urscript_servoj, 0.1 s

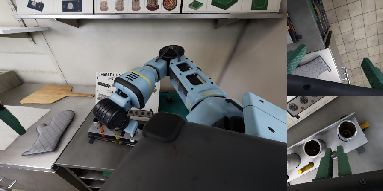R joints 125 49 -115 137 84 -99 -13, 338 -282 128, 7 -43 -90, -99 -15 0, 10. L joints 142 16 -99 90 -57 91 -108, 431 31 339, 0 0 -100, 0 100 0, 110. Torso joints 472. Base. Head -55 36. Camera 119 -72 538, 46 -66 -59, -82 -57 0
servoj([2.1890, 0.8480, -2.0144, 2.3846, 1.4621, -1.7208, -0.2251]) # right
rq_move(231) # right
servoj([2.4850, 0.2779, -1.7350, 1.5737, -0.9927, 1.5878, -1.8889]) # left
rq_move(0) # left
set_torso([0.472])
set_base([0.000, 0.000, 0.0000])
set_head([-0.9598, 0.6289])

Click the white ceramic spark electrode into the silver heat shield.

servoj([2.1791, 0.8432, -2.0188, 2.3843, 1.4519, -1.7168, -0.2178]) # right
rq_move(255) # right
set_base([0.000, 0.000, -0.0001])
set_head([-0.9580, 0.6285])
